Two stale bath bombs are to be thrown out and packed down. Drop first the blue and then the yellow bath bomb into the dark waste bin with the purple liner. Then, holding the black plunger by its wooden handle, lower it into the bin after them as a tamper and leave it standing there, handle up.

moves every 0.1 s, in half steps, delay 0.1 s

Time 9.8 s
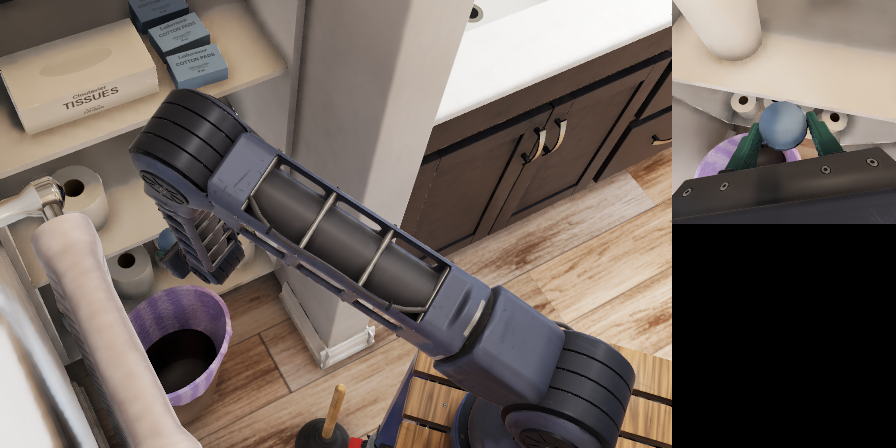C559 R452871453459578548558482579058e473704398

R501574452480462478500
R494576462478462480500
R493578469478462482500
R495586464478460484500
R496594460480458484500
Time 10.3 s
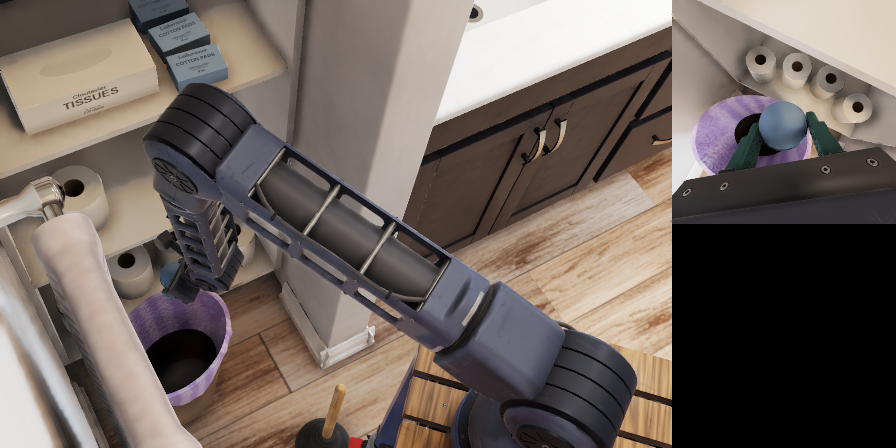C559 R452887444461589525533488594058e478712411

R498608456481460486500
R500620454485462489500
R502630458487468491500
R503634464491476495500
R502630474494484497500
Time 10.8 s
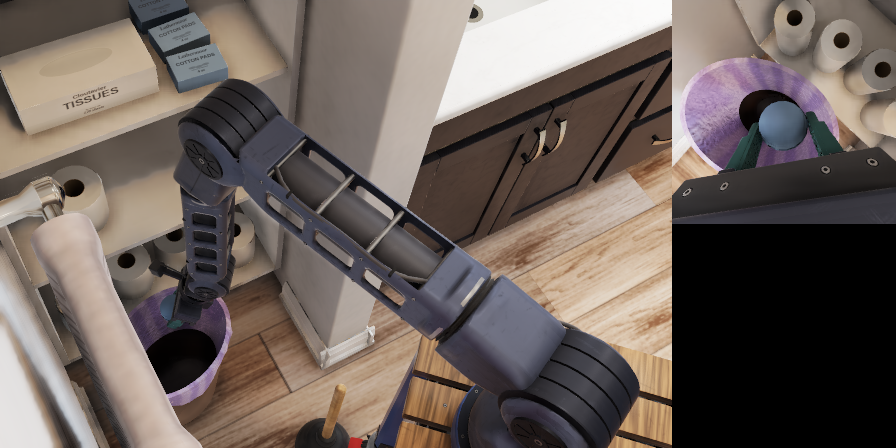C559 R452910435466594505506497600058e485733425

R500622482496490498500
R501600490498494498500
R501574494
R502544498
hold
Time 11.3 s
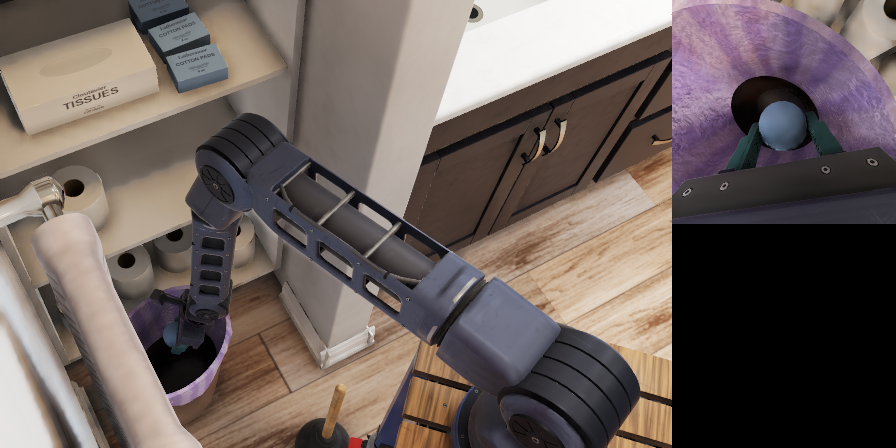C559 R452932432467594500500500600058e488753427

hold
R500500500
hold
hold
R500500500500500500524
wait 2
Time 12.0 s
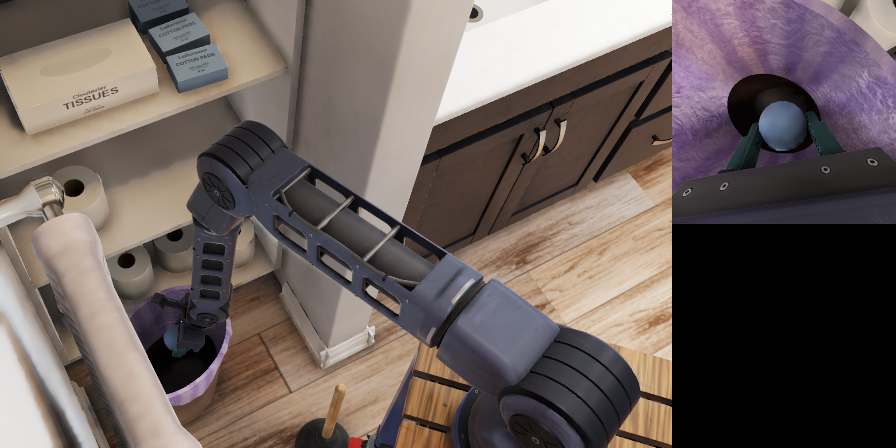C559 R452933432467594500500500600058e488754427

R500498500
hold
hold
hold
hold
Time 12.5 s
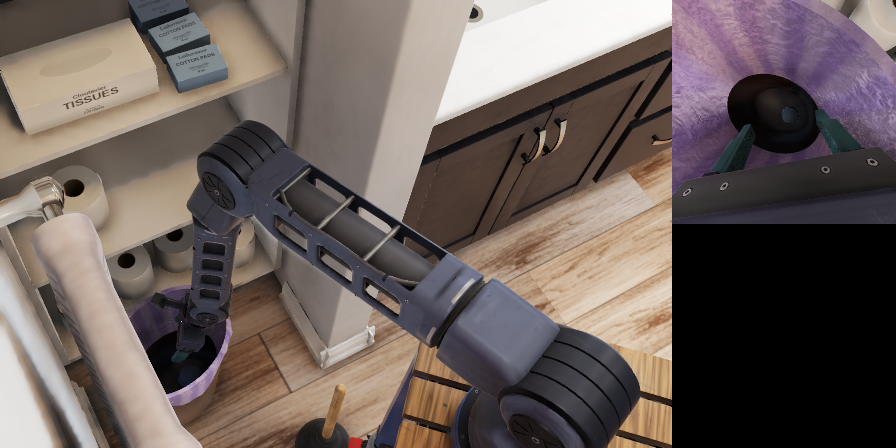C559 R452933432467594500500500600082e488754427

R500474500
R500446502500502500500
R501408506500506498500
R503384510498512496500
R501366516497516494500
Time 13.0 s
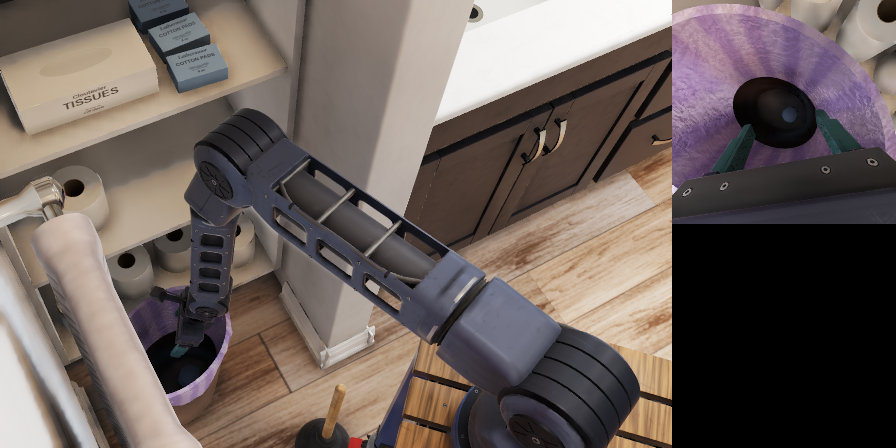C559 R452922433468595501502500600082e487742427

R502360520497522492500
R502360526499526492500
R503360532499532490500
R502362540501536490500
R500364546503540492500
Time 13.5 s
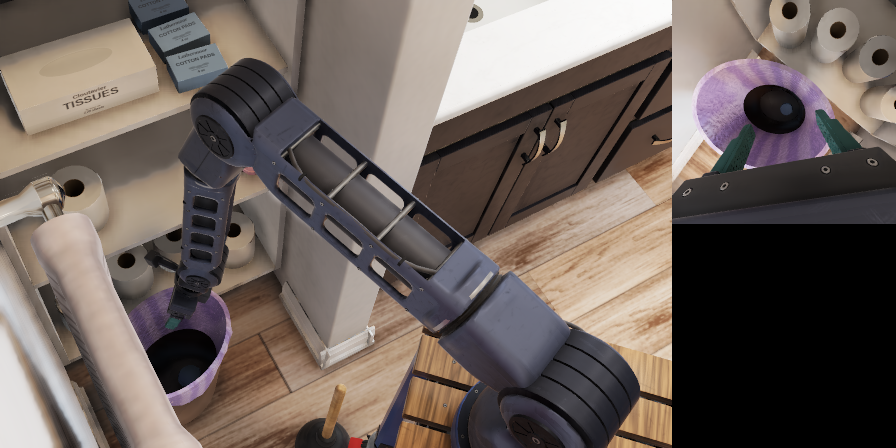C559 R453891439474596507524499597082e488713425

R499370554507542493500
R498378564511546493500
R493392571514546497500
R491406577518546498500
R490424585522544502500
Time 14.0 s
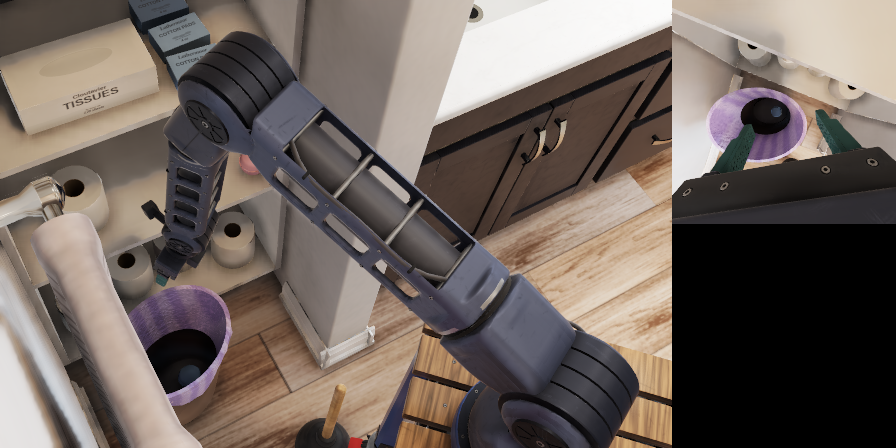C559 R452870451481596520550492586082e485693412

R484440590527542506500
R481456596529540509500
R477468601531538511500
R472480607534534515500
R468488611534532517500
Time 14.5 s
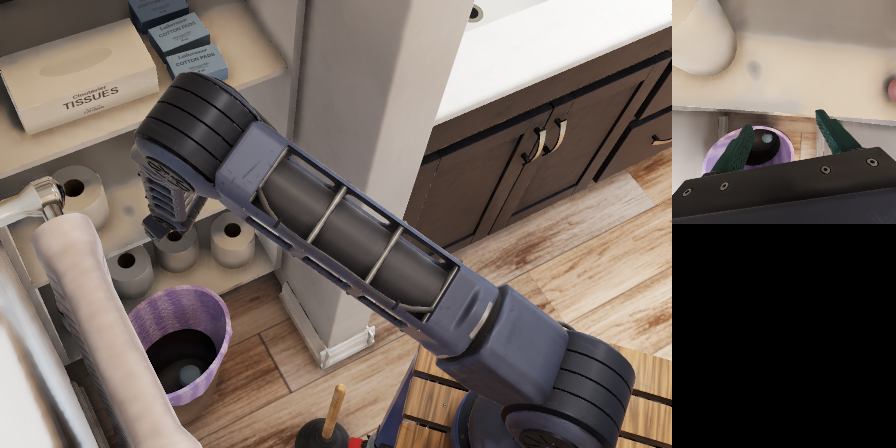C559 R448861471484589543573481566082e473695393

R463494620534530521500
R459498624534528525500
R456502631535526527500e453628452
R452504633533524529500e462636463
R449504637531522531500e474640482
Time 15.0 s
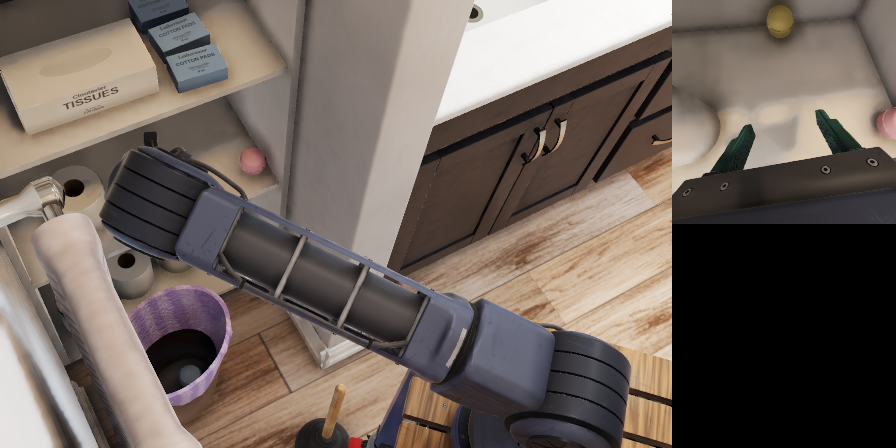C559 R440860496482574565587482545082e464716383

R446504636529520531500
R446500632525516532500
R447498621521514530500
R457498600515510527500
R469500575510506519500
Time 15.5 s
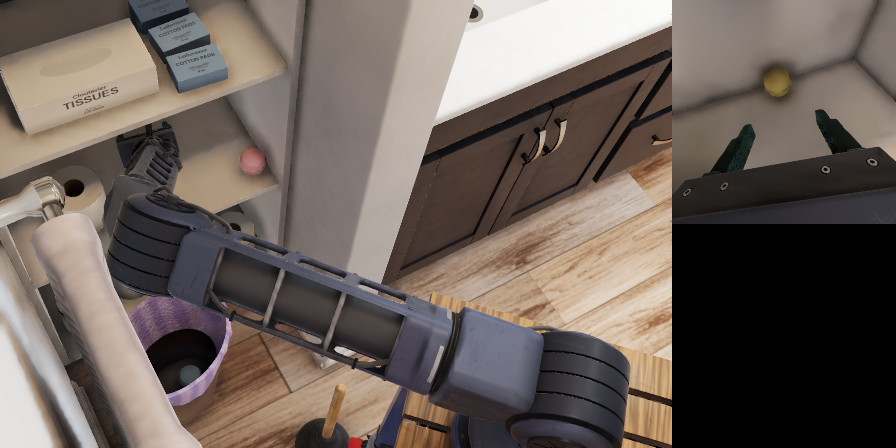C559 R430860521477558578595495532082e463740386

R482500546507504511500
hold
hold
R500500502
hold
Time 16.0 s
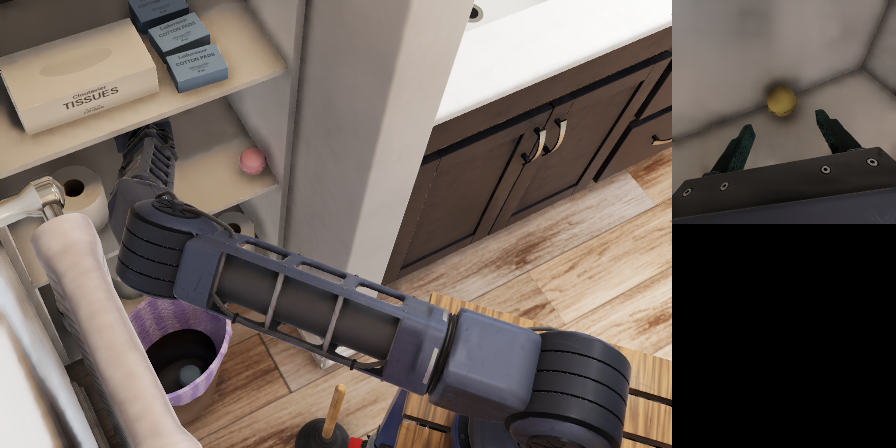C559 R427859527475555580595499530082e464745388

hold
R493510515
R487522533
R479538556
R476548571
R475548571
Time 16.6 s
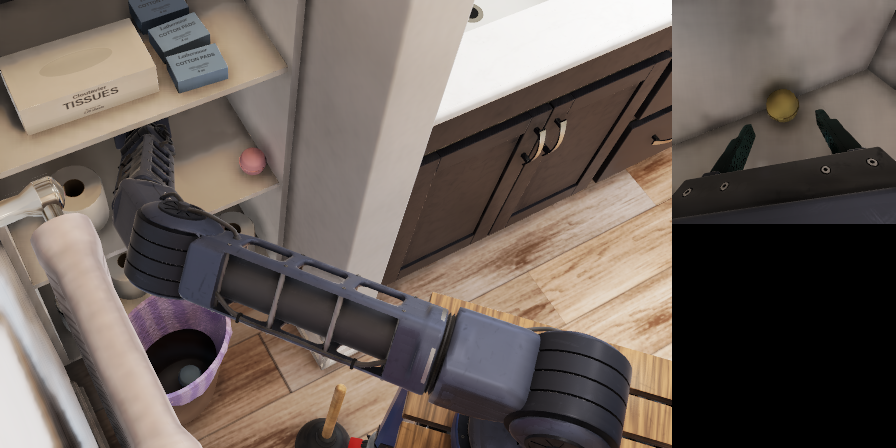C559 R424864534475555580595499530082e467755393

R478546564
R483536552
R488528539
R492518523
hold
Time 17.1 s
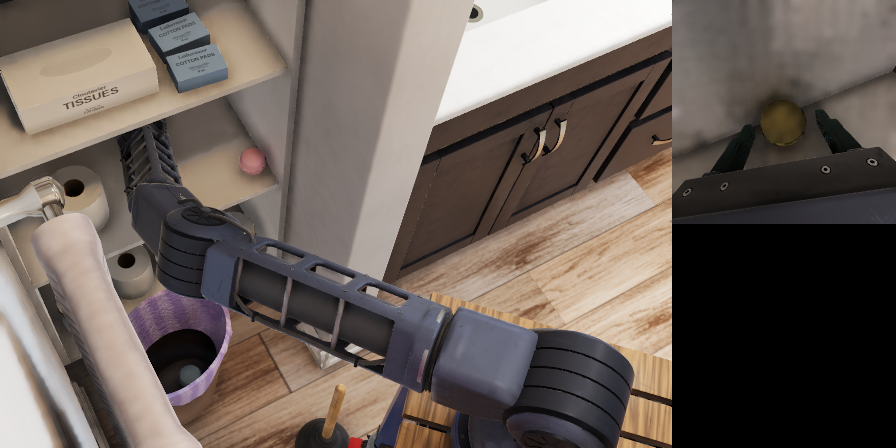C559 R421872545475555580595499530082e474770400

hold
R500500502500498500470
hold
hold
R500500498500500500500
